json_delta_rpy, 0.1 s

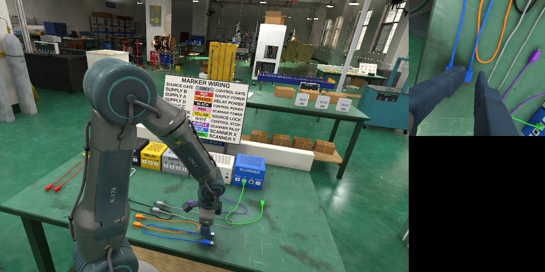R 282 -253 846, 27 -2 -96, 96 -10 27, 21. Base. Camera -337 -197 1481, 91 -3 -41, 0 -100 8

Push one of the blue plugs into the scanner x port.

{"arm": {"position": {"x": 0.2, "y": -0.2, "z": -5.9}}}
